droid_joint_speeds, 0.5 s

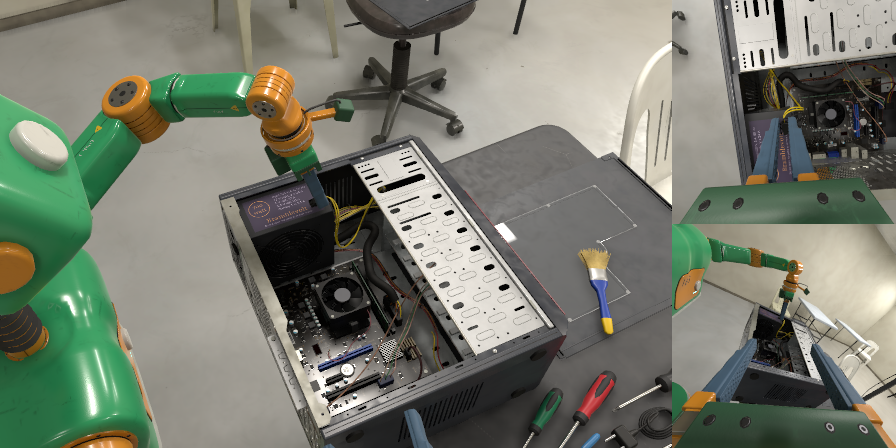R joints 25 61 29 87 -47 102 -69, 326 -241 309, 30 94 -18, 89 -20 42, 80. L joints 109 36 -89 79 -87 94 38, 465 171 191, 26 -1 -96, -7 -100 -1, 12. Torso joints 674. Camera 198 -420 908, 28 57 -77, 89 -45 0

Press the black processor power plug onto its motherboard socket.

[0.00, 0.00, -0.01, 0.00, 0.00, 0.00, 0.00, 0.00, -0.07, 0.49, -0.01, 1.00, -0.62, -0.49, 0.57, 0.88, 0.000]
